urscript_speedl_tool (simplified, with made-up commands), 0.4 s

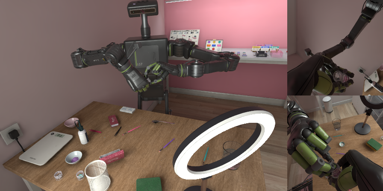R -18 337 768, 23 72 65, 54 46 -70, 3, tips 17 29 124, 18 47 123, 6 47 61, -10 44 56, -22 42 50. L 4 295 760, -81 54 -22, 58 78 -25, 21, tips 15 -29 124, 23 -68 125, 6 -63 124, -10 -43 56, -22 -42 51. Base. Camera 621, -4 45 89, 100 8 0

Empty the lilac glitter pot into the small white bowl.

right: speedl(in_tool([0.000, 0.000, 0.000, 0.00, 0.00, 0.00]), a=5)
right: rq_move(255)
right: set_thumb([0.002, 0.013, -0.008])
right: set_index([0.003, -0.009, -0.007])
right: set_middle([0.000, 0.000, 0.000])
right: set_ring([0.000, 0.000, 0.000])
right: set_little([0.000, 0.000, 0.000])
left: speedl(in_tool([-0.006, -0.003, 0.001, 0.00, 0.00, 0.00]), a=5)
left: rq_move(239)
left: set_thumb([0.004, -0.022, -0.014])
left: set_index([-0.001, 0.010, -0.007])
left: set_middle([-0.001, 0.011, -0.005])
left: set_ring([0.000, 0.000, 0.000])
left: set_little([0.000, 0.000, 0.000])
set_base([0.000, 0.000, 0.000])
